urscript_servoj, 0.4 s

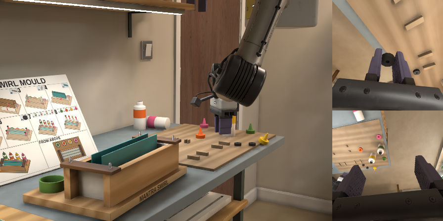R joints 32 131 -38 130 118 -70 40, 250 -500 516, 0 0 -100, -49 -87 0, 94. L joints 25 37 -90 130 25 -93 109, 180 108 103, -1 0 -100, 32 -95 0, 23. Torso joints 740. Base. Camera 307 1485 388, 4 -99 -16, -100 -4 0
servoj([0.5531, 2.2885, -0.6659, 2.2654, 2.0586, -1.2184, 0.6944]) # right
rq_move(0) # right
servoj([0.4328, 0.6437, -1.5650, 2.2646, 0.4429, -1.6192, 1.9087]) # left
rq_move(193) # left
set_torso([0.740])
set_base([0.000, 0.000, 0.0000])

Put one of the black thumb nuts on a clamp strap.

servoj([0.5523, 2.2892, -0.6638, 2.2650, 2.0595, -1.2202, 0.6946]) # right
servoj([0.4418, 0.8599, -1.3073, 2.3100, 0.6357, -1.5595, 2.2105]) # left
rq_move(216) # left
